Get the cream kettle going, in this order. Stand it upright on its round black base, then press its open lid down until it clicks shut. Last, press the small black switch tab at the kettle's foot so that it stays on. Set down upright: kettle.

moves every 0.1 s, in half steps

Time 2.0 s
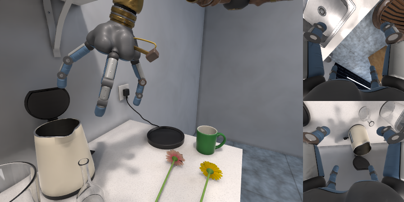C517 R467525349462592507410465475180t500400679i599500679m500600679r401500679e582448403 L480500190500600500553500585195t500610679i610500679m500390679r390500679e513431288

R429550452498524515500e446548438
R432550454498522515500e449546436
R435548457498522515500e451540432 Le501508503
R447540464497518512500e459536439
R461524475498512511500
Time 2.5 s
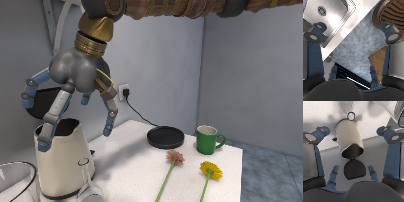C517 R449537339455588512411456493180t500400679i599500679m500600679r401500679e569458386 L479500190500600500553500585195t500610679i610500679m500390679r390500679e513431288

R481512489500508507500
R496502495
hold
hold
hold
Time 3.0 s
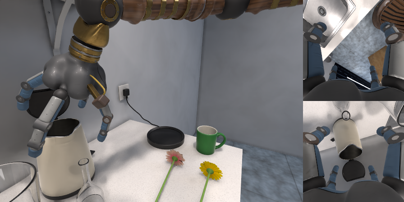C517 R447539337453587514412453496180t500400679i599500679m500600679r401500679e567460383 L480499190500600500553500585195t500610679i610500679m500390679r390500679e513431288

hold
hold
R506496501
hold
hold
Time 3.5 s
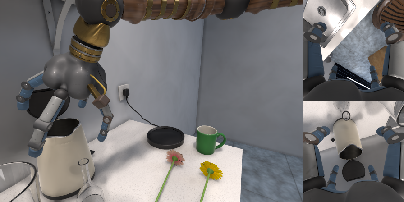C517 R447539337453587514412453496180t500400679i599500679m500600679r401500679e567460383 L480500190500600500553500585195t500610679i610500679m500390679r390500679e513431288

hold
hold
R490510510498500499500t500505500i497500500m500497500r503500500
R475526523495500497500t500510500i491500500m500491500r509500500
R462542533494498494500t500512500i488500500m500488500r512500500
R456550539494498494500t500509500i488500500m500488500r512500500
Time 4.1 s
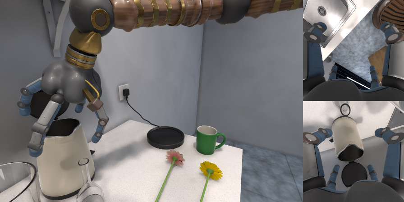C517 R441544341455589511411456497163t500409679i591500679m500592679r409500679e566465380 L480500190500600500553500585195t500610679i610500679m500390679r390500679e513431288

R465550533492500493500t500505500i488500500m500488500r512500500e483540453
R478544522492500493500t500504500i488500500m500488500r512500500
R487540514494498494500t500505500i488500500m500488500r499500500
R492538509493498496500t500507500i488500500m500488500
R499538506493498496500t500508500i488500500m500488500
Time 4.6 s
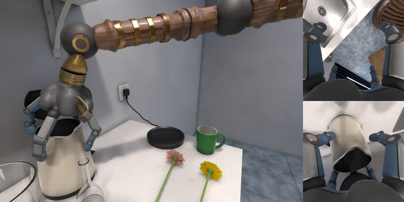C517 R434558347462592505408462498135t500419679i573500679m500574679r416500679e562474370 L480500190500600500553500585195t500610679i610500679m500390679r390500679e513431288

R500530507494500494500t500509500i488500500m500501500
R502518504t500501500i495500499m499494499r507500500
R503506502t500510500i484500497m499478497r522500500
Rt500521498i473500493m499463493r536500497
R503500502499500502500t500526497i469500491m498459491r537500495
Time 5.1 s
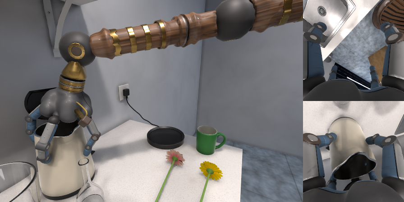C517 R434562347465594502406465499130t500422679i562500678m501571679r420500679e561477365 L480500190500600500553500585195t500610679i610500679m500390679r390500679e513431288

Ri470500492
Ri470501492m497461491
hold
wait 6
R507484500
R511468497
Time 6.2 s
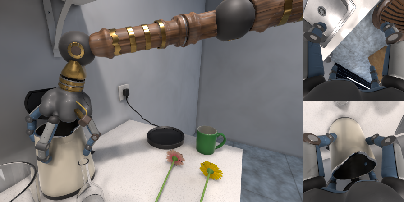C517 R434562347466594502406466499128t500422679i561499678m502570679r421500679e561477365 L479500190500600500553500585195t500610679i610500679m500390679r390500679e513431288

R513450494499500502500
R517436491e499468513
R515442490i472504492m499467492r536503495e499468509
R513448494
R510466499502500501500
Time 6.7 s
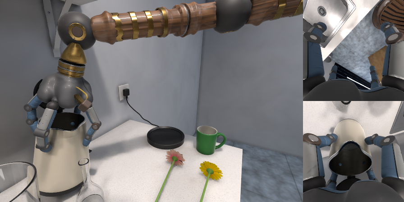C517 R436551345466594501406466499120t500425679i560498678m499564679r422499679e562471371 L480500190500600500552500585195t500610679i610500679m500390679r390500679e513431288

hold
Ri471505492r536501495
hold
R506488501502500504500m501470492
R507486500
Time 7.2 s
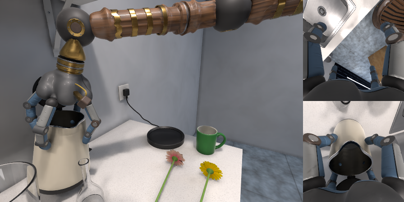C517 R436551346466594501406466499120t500425679i560498678m499564679r422499679e562470371 L479500190500600500553500585195t500610679i610500679m500390679r390500679e513431288

R511484504503500499500
R519478511504500493500
R525474521504500489500
R529472526507500488500
R534472529507502488500
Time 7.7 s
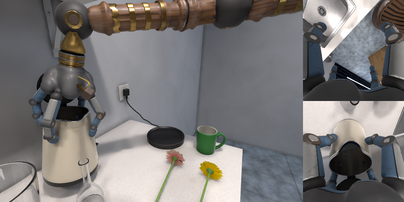C517 R440548349473596502404473499120t500425679i560498678m500564679r422499679e561468370 L479500190500600500553500585195t500610679i610500679m500390679r390500679e513431288

R541476533506504490500
R554480538504510493500m501470492r535499494
R572486544504516498500e530490564 Le499508502
R584488551503522499500e543488581 Le499506502
R590488557502524501500e550486585
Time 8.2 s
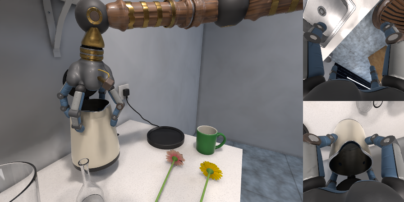C517 R455546361481598508403480510120t500425679i560498678m500564679r422499679e570465387 L479500190500600500553500585195t500610679i610500679m500390679r390500679e513431288

R590490557502524501500e554492578 Le499508502
R589490554500524500500e556492572
R589490554500524500500e555494564 Le499508502
R589490554500524500500i471506491m502470492e557494561 Le501506503
R591492555500524500500e557494556 Le501506503
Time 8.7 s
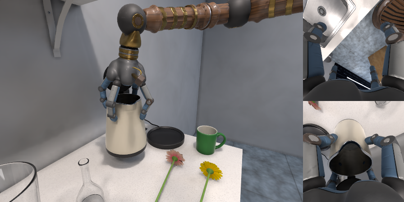C517 R476546375482598512407479529120t500425679i560498678m500564679r422499679e588462409 L480500190500600500553500585195t500610679i610500679m500390679r390500679e513431288

R590490557502524501500e559488553
R588492560503522499500e560494549 Le501506505
R585494561501520498500e560494544
R582496562501516498500e562498541
R578496564501514498500e561498538
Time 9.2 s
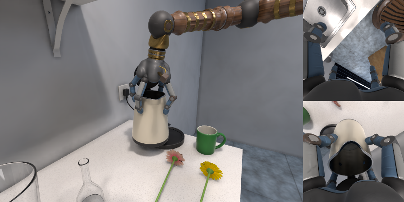C517 R502547393484598515415479549119t500425679i560499678m500564679r422499679e608461425 L480500190500600500553500585195t500610679i610500679m500390679r390500679e513431288

R570496562501510498500e555498529
R560498556502506497500m502470492r535498494e546496524
R547496543503504499500e533500515
R534496529503504499500e518500508
R520492514e503494502
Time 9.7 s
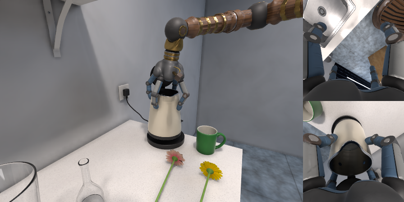C517 R516548407486598515419480554119t500425679i560499678m501564679r422499679e623460432 L480499190500600500553500585195t500610679i610500679m500390679r390500679e513431288

R511492504e494496499
R504488498503500499500e487498495
Re485498494
R502488497503500499500
hold
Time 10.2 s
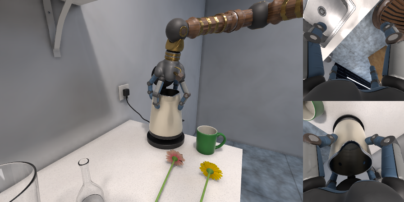C517 R517548408487598515419480555119t500425679i560499678m501564679r422499679e623460432 L480499190500600500553500585195t500610679i610500679m500390679r390500679e513431288

R504490498503500499500
R502498497
R501508498
R499512497503500499500
R499512497504500498500e483508493
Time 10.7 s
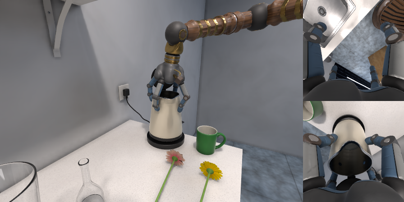C517 R516552408487598516419481555119t500425679i560499678m501564679r422499679e623462432 L480499190500600500553500585195t500610679i610500679m500390679r390500679e513431288

R500510496e482508492
R502508497e483508493
R504500498503500499500e487502495
Re489498496
Ri472504492r536497494 Le501500503
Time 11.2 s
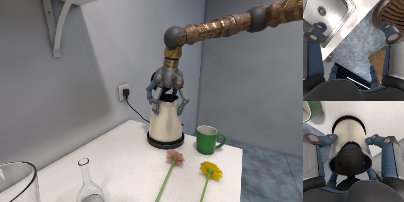C517 R516555408488598516418481555119t500426679i559499678m501564679r422499679e621464431 L480500190500600500552500585195t500610679i610500679m500390679r390500679e513432288

hold
hold
hold
hold
R502500497501500498500t500514499i481502496m501480496r524498498
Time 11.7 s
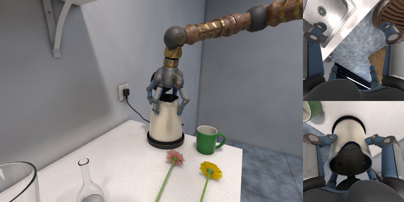C517 R516555408488598516418482555119t500426679i559499678m501564679r422499679e621463431 L480499190500600500553500585195t500610679i610500679m500390679r390500679e513431288

R502498497t500503500i495501499m500495499r506500500
R503496495t500499500i501500500m500501500r499500500
R501494494503500502500t500499500i502500500m500501500r499500500
R504492493506500506500t500498500i502500500m500501500r499500500
R507490495510502510500t500497500i503500500m500502500r499500500
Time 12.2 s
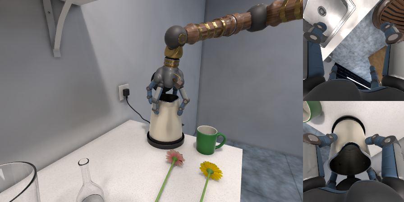C517 R516554407487598517419479554123t500424679i561499678m501567679r417499679e622463432 L480500190500600500553500585195t500610679i610500679m500390679r390500679e513431288

R510488494511502513500t500494500i510500500m500509500r496500500
R510488494512502516500t500489500i520500501m500521500r488500500
R510486494513502514500t500487500i525500500m499524499r485501499
R514480492512500511500t500492500i519500500m499515499r491501499
R523458481512494500500t500498500m500505500r498501500e495464497 Le501504503
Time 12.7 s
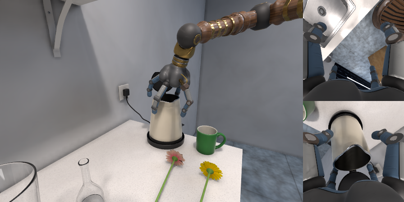C517 R518550406475593528423463552161t500409679i586500679m500590678r404500679e627461434 L480499190500600500553500585195t500610679i610500679m500390679r390500679e513431288

R531438474509486489500r503500500e491442495
R539424485501478494500r504500500e528446507
R551422504495472501500m500499500r505500500e579462523
R557422517488470509500e609472527
R557430522486468513500e623482523
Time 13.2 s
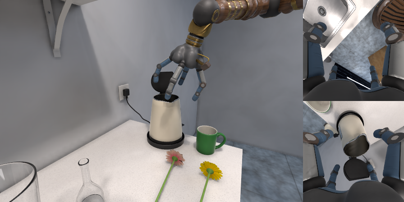C517 R529532404470593522414463535160t500410679i590499679m500590679r409500679e642448437 L480500190500600500553500585195t500610679i610500679m500390679r390500679e513431288

R553430524487468511500
R546434520488472509500r501500500
R534450513491478508500
R521466508493486508500
R511482502495492504500
